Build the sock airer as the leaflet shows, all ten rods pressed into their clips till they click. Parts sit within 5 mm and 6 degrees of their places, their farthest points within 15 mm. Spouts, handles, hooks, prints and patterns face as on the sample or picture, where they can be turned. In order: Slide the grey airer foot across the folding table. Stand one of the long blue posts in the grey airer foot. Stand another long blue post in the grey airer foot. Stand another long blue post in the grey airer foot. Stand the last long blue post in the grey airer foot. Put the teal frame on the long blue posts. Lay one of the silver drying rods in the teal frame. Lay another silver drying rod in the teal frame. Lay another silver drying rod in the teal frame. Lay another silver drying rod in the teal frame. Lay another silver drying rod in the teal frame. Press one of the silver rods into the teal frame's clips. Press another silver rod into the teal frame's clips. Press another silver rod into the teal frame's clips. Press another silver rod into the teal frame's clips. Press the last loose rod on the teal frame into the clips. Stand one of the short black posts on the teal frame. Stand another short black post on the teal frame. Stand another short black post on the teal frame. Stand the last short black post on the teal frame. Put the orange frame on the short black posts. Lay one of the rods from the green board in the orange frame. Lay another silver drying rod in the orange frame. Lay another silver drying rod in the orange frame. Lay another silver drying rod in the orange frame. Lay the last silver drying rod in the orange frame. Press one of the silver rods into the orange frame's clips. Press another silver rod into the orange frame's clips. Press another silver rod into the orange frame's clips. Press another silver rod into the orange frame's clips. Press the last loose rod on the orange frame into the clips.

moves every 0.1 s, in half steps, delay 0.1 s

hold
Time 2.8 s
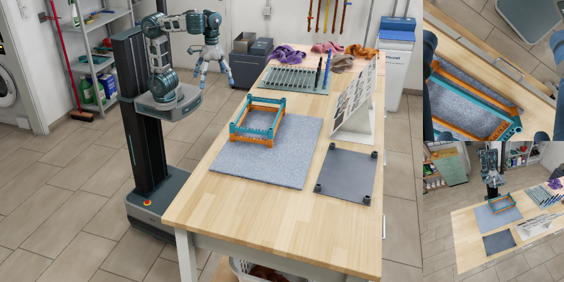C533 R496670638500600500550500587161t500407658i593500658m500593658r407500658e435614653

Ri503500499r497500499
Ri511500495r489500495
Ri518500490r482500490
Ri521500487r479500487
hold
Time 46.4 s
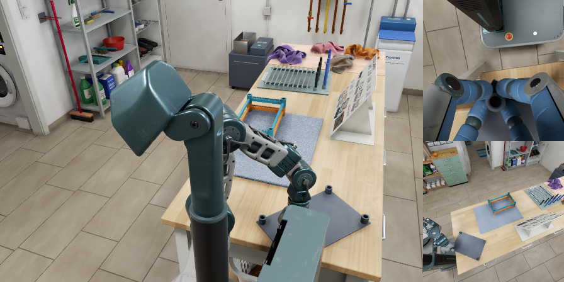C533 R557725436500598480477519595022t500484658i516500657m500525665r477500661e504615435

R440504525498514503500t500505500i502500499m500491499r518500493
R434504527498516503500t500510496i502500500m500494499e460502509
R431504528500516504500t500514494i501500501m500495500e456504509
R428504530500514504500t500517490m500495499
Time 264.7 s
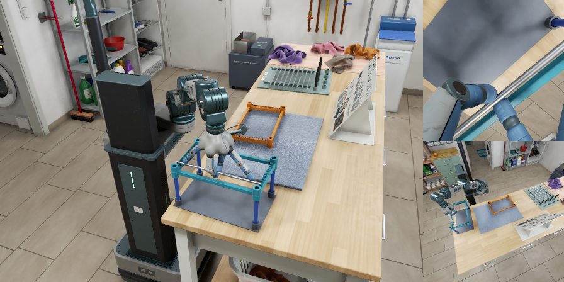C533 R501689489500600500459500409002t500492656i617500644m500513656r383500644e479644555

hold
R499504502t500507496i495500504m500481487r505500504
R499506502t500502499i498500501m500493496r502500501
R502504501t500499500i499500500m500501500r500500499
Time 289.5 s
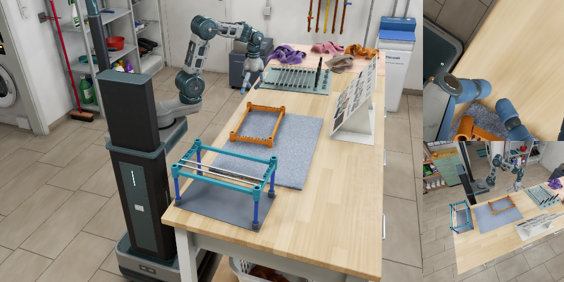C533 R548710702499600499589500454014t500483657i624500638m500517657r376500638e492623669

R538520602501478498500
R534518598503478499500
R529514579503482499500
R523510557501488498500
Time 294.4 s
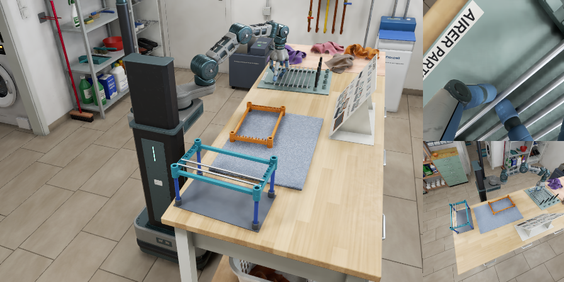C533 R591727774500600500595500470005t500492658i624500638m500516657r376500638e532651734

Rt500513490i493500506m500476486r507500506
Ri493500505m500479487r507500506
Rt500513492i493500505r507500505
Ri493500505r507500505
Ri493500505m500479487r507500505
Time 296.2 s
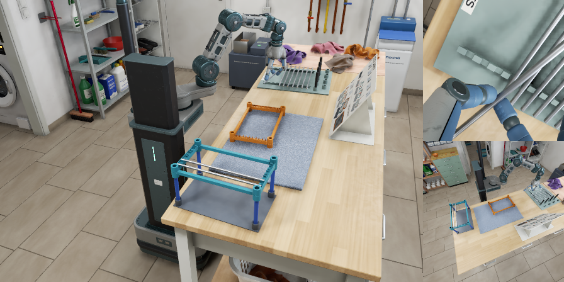C533 R580710738501600500582499443002t500493656i617500643m500513656r383500644e516625710

R471482389499524502500
R470482391499524502500
R470480391499524502500
R471480389499524502500
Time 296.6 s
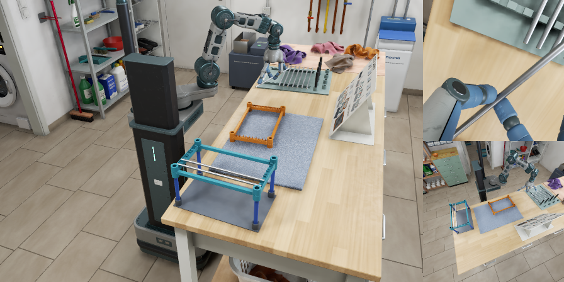C533 R573706715501600501571500430002t500493656i617500643m500513656r383500644e506619698

R472480392499522502500t500512493m500478486r507500505
R472480392499522502500
R472482392499524502500
R470482391499524502500
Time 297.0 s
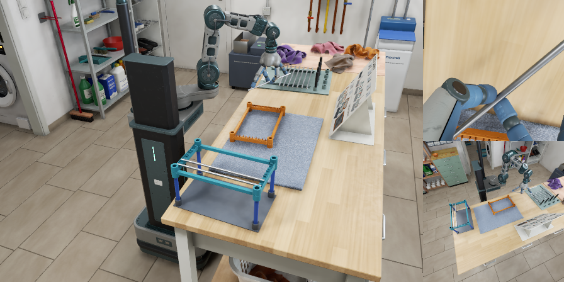C533 R567702692501600501558500419002t500492656i617500643m500513656r383500644e497617689

R470480391499524502500e466498462
R472480392497524501500e471500463
R473480390497524501500e477500468
R472480392499524502500
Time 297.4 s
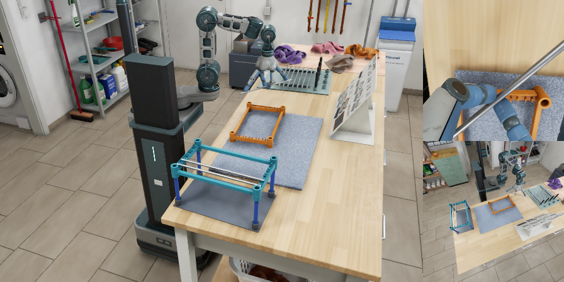C533 R560698669501600500543500410002t500492656i617500643m500513656r383500644e490617682

R470482391499524502500
R470482391500524500500
R472480392500524500500
R472480392499524502500
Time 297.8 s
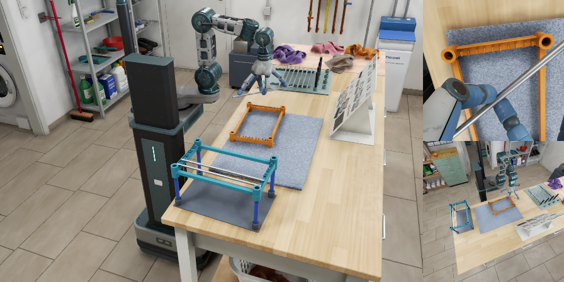C533 R553694647500600501527500404002t500492656i617500643m500513656r383500644e488617676

R472482392497524501500
R472482392498524499500
R470480391500524500500
R471480389499524502500
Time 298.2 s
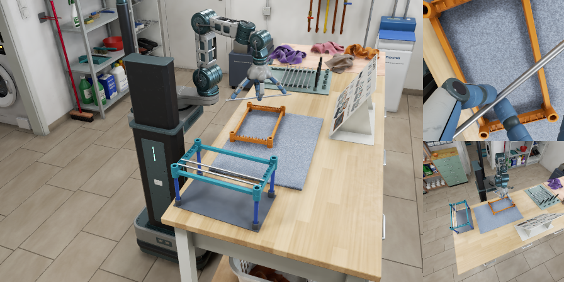C533 R546690624500600500510500400002t500492656i617500643m500513656r383500644e489617668

R473482390499524502500
R472482392500524500500
R472482392498522499500e509504436
R472480392498522499500
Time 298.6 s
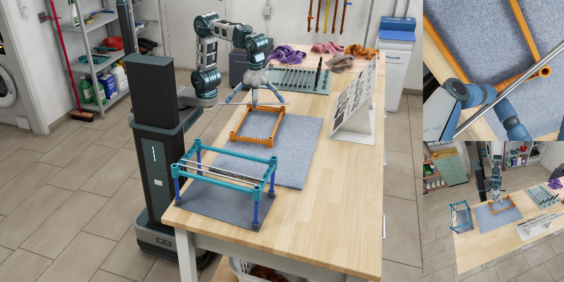C533 R539686601500600500492500400002t500492656i617500643m500513656r383500644e492617655

R472480392498524499500
R472482392500524500500
R472482392500524500500
R470482391498524499500
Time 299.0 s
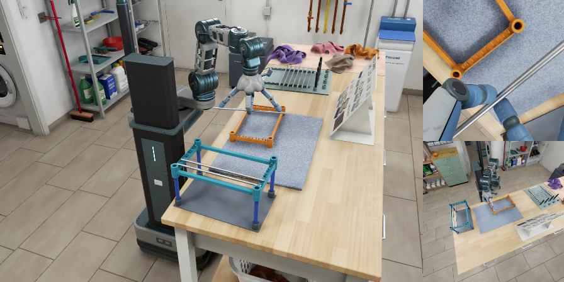C533 R532682578500600501475501403002t500492656i617500643m500513656r383500644e494620639

R471482394498524499500
R473484397498522499500e515536417
R478494414500518500500e516538428
R486506439500514500500
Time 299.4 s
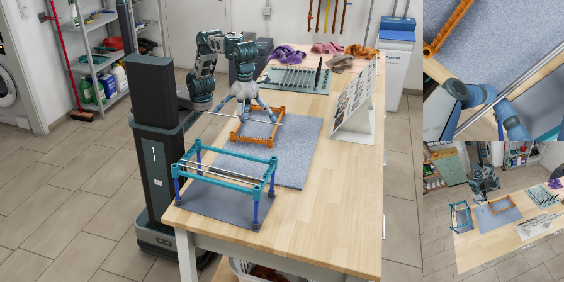C533 R526679557500600501460501408002t500492656i617500643m500513656r383500644e496627621

R490510465498510499500
R496506486
hold
hold
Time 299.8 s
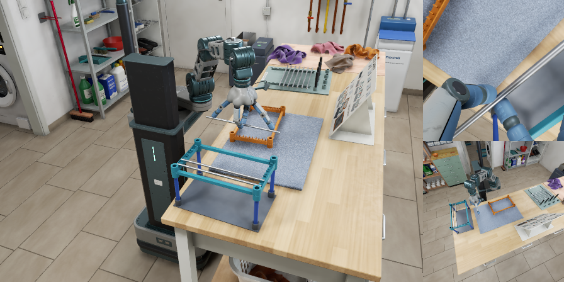C533 R525681553500600500456500410002t500492656i617500643m500513656r383500644e496629618

R498500499
Rt500511493i493500505m500477485
hold
B496500500
B485500501
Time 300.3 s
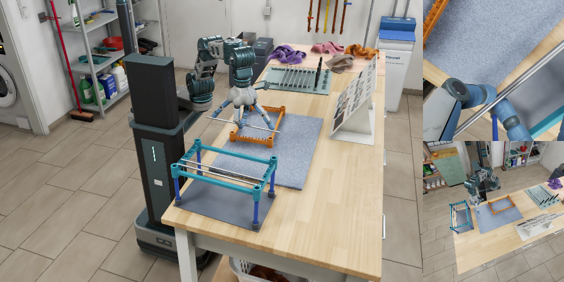C533 R525681553500600500456500410002t500492656i617500643m500513656r383500644e496629617

B470500503
B457500505
B448500506
B445500506
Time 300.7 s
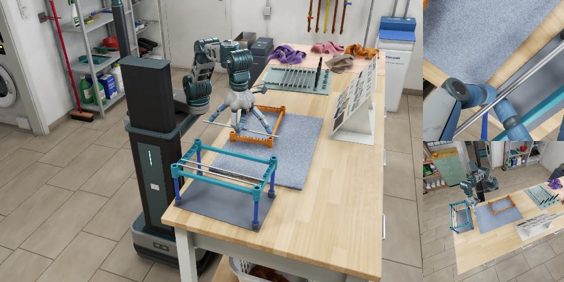C533 R520681540500600500457500410002t500492656i617500643m500513656r383500644e490629602

B448500506
B455500506
B466500504
B481500502
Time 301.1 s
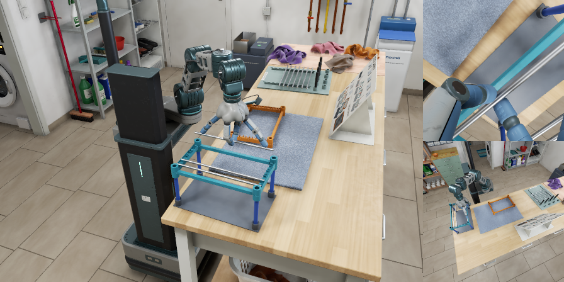C533 R514681521500600500458500409002t500492656i617500643m500513656r383500644e484629584

hold
hold
hold
hold
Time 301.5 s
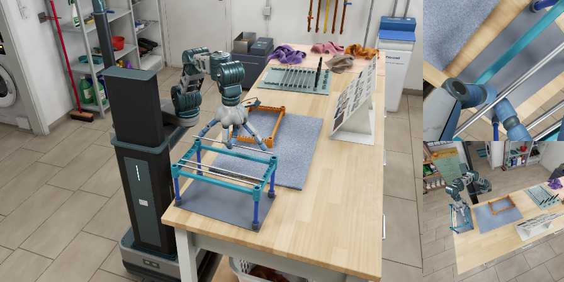C533 R514681519500600500459500409002t500492656i617500643m500513656r383500644e483629583

hold
hold
hold
hold
